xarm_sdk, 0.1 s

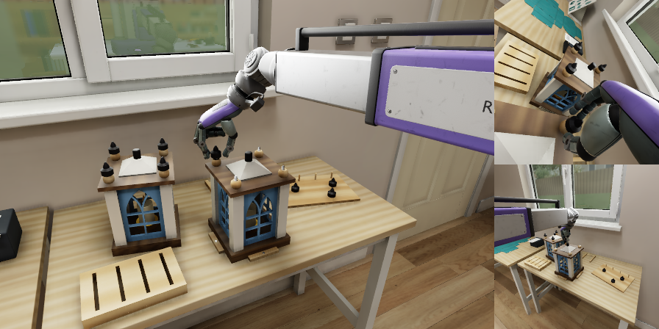R 768 186 230, 7 -4 -100, 37 93 -1, 30, tips 15 25 122, 24 70 123, 6 70 123, -8 31 77, -18 32 70. Base. Camera 84 392 550, 82 -35 -44, -39 -92 1
arm.set_servo_cartesian([768.2, 185.7, 230.5, -179.3, 4.4, 158.1])
arm.set_gripper_position(276)
arm.move_thumb(14.6, 24.6, 121.6)
arm.move_index(23.9, 69.6, 122.8)
arm.move_middle(6.1, 70.2, 122.8)
arm.move_ring(-8.2, 31.4, 77.5)
arm.move_little(-18.3, 31.8, 70.0)
base.move(0.0, 0.0, 0.0)

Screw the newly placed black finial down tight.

arm.set_servo_cartesian([769.6, 184.9, 231.2, -179.6, 4.9, 187.6])
arm.set_gripper_position(277)
arm.move_thumb(14.7, 24.5, 121.6)
arm.move_index(23.8, 68.9, 122.7)
arm.move_middle(6.0, 69.6, 122.8)
arm.move_ring(-8.2, 31.4, 77.4)
arm.move_little(-17.9, 32.1, 70.2)
base.move(0.0, 0.1, 0.0)
